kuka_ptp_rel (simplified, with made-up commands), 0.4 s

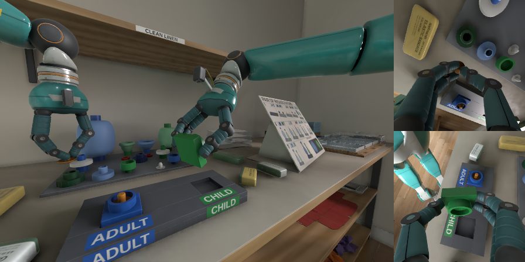R joints 113 33 -69 79 126 -86 11, 413 96 129, -56 33 -76, 51 86 0, 51, tips 0 -34 145, 12 34 147, -12 34 147. L joints 79 113 -51 127 -75 78 23, 385 382 104, 0 0 -100, 96 -27 0, 0, tips 0 9 145, 12 -8 146, -12 -7 147. Torso joints 359. Base. Camera 181 24 183, 96 26 -11, 26 -97 0

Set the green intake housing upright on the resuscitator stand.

R: PTP_REL {A1 7.38, A2 -0.36, A3 -4.16, A4 6.31, A5 -10.27, A6 1.30, A7 8.19}
R: GRIP(35.9)
